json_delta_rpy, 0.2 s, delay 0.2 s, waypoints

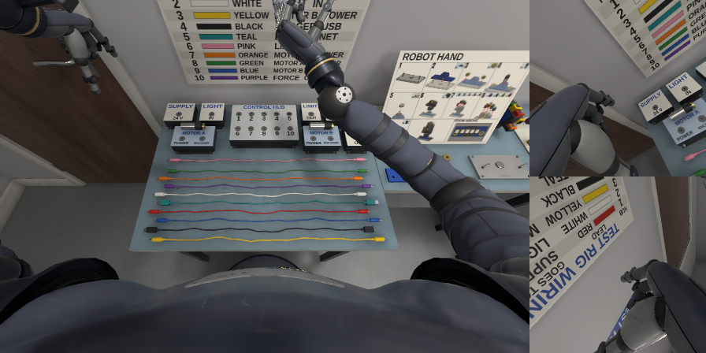R 631 -76 442, 82 -16 55, 22 97 -4, 72, tips 15 -12 123, 15 106 124, 6 43 75, -10 40 66, -21 39 59. L 532 347 356, 0 0 -100, -100 0 0, 72, tips 15 12 123, 16 -105 124, 6 -44 75, -10 -40 67, -21 -39 59. Base. Head 0 63. Camera 113 0 666, 45 0 -89, 0 -100 0

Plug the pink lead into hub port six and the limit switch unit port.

{"right": {"position": {"x": 14.3, "y": -93.5, "z": -102.4}, "rotation": {"roll": 34.3, "pitch": 26.5, "yaw": -8.7}, "thumb": {"thumb_x": -0.2, "thumb_y": 0.3, "thumb_z": 0.1}, "index": {"index_x": 0.9, "index_y": 0.1, "index_z": 0.4}, "middle": {"middle_x": 0.0, "middle_y": 0.0, "middle_z": -0.1}, "ring": {"ring_x": -0.1, "ring_y": 0.3, "ring_z": -0.2}, "little": {"little_x": 0.3, "little_y": 0.0, "little_z": 0.0}}, "left": {"position": {"x": -0.1, "y": -0.2, "z": 0.0}, "grip": 0.74, "thumb": {"thumb_x": -0.1, "thumb_y": -0.3, "thumb_z": 0.1}, "index": {"index_x": 0.9, "index_y": -0.2, "index_z": 0.4}, "middle": {"middle_x": 0.0, "middle_y": 0.0, "middle_z": -0.1}, "ring": {"ring_x": 0.0, "ring_y": 0.3, "ring_z": -0.3}, "little": {"little_x": 0.2, "little_y": 0.0, "little_z": -0.1}}, "base": {"forward": -0.1, "left": 0.0, "turn_left": -0.1}}
